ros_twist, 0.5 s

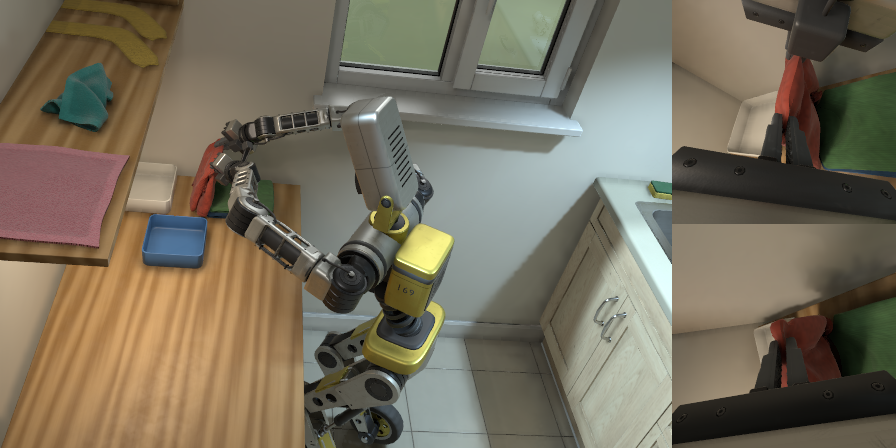R 703 -237 966, 76 -1 -65, -61 -34 -72, 8. L 648 -134 965, 78 -41 -47, -61 -34 -72, 7. Base. Camera -294 1294 2226, 26 -72 -64, -88 -45 14

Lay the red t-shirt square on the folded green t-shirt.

right_twist: {linear: {x: -0.052, y: -0.030, z: -0.040}, angular: {x: 0.00, y: 0.00, z: 0.00}}
right_gripper: {position: 0.006}
left_twist: {linear: {x: -0.051, y: -0.028, z: -0.040}, angular: {x: 0.00, y: 0.00, z: 0.00}}
left_gripper: {position: 0.006}
cmd_vel: {linear: {x: 0.000, y: 0.000}, angular: {z: 0.000}}
